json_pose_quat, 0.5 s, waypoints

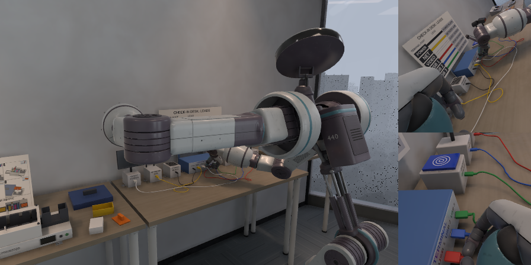R 911 -128 832, 61 20 -77, -8 -95 -31, 0, tips 24 47 133, 28 67 135, 9 54 86. L 593 492 1088, 15 -10 -98, -60 78 -17, 9, tips 24 -38 133, 26 -80 135, 9 -54 93. Base. Camera -509 935 1425, 81 -56 -18, -56 -83 0
{"right": {"position": [0.911, -0.128, 0.832], "rotation": [0.138, -0.936, 0.089, -0.311], "gripper": 0.000, "thumb": [0.024, 0.047, 0.133], "index": [0.028, 0.067, 0.135], "middle": [0.009, 0.054, 0.086]}, "left": {"position": [0.593, 0.492, 1.088], "rotation": [0.053, -0.324, 0.942, -0.073], "gripper": 0.009, "thumb": [0.024, -0.038, 0.133], "index": [0.026, -0.080, 0.135], "middle": [0.009, -0.054, 0.093]}, "base": [0.000, 0.000, 0.000]}

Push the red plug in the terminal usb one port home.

{"right": {"position": [0.912, -0.127, 0.831], "thumb": [0.026, 0.057, 0.128], "index": [0.030, 0.056, 0.129], "middle": [0.009, 0.055, 0.084]}, "left": {"position": [0.595, 0.492, 1.086], "rotation": [0.052, -0.324, 0.942, -0.072], "thumb": [0.024, -0.037, 0.133]}}
